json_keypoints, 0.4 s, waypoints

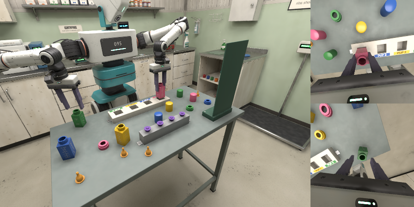R 237 -341 121, -9 9 -99, -68 -73 0, 66. L 358 150 107, 0 0 -100, -13 -99 0, 43. Base. Camera 1004 -437 485, -67 56 -49, 65 76 -3
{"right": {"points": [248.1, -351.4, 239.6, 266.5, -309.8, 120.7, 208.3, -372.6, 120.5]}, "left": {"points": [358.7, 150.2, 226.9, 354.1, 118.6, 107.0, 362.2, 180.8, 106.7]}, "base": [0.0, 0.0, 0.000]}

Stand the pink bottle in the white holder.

{"left": {"points": [353.6, 156.5, 224.4, 353.6, 124.8, 105.7, 360.4, 177.1, 103.5]}}
